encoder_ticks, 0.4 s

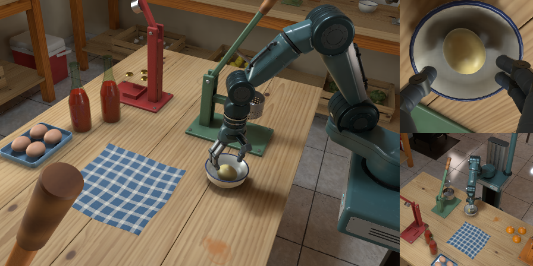R joints 22 -47 22 117 0 40 -22, 458 72 66, 1 0 -100, 68 73 1, 58, tips 0 -37 122, 10 35 123, -10 36 123. Torso joints 682. Camera 268 850 712, 28 -77 -58, -92 -39 8
2301,1510,2301,3384,2045,2501,1799,58,0,-37,122,10,35,123,-10,36,123,682

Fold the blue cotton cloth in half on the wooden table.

2296,1516,2258,3367,2045,2563,1797,58,0,-37,122,10,35,123,-10,36,123,682
